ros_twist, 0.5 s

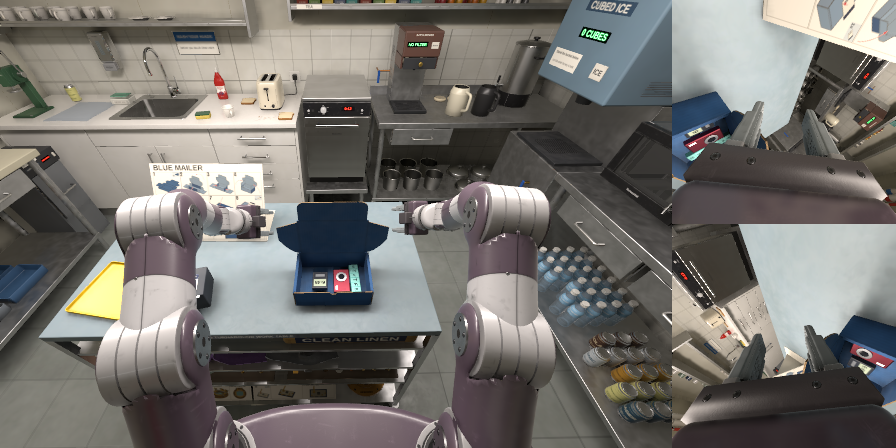R 656 -197 1085, 67 34 -66, -70 -1 -71, 55. L 649 218 1077, 67 -33 -66, 71 2 71, 55. Base. Head 0 43. Camera 28 0 1663, 72 0 -69, 0 -100 0

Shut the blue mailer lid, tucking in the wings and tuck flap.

right_twist: {linear: {x: 0.007, y: 0.003, z: 0.001}, angular: {x: 0.00, y: 0.00, z: 0.00}}
right_gripper: {position: 0.055}
left_twist: {linear: {x: 0.007, y: -0.003, z: 0.001}, angular: {x: 0.00, y: 0.00, z: 0.00}}
left_gripper: {position: 0.055}
cmd_vel: {linear: {x: 0.000, y: 0.000}, angular: {z: 0.000}}
head: {pan: 0.00, tilt: 0.00}
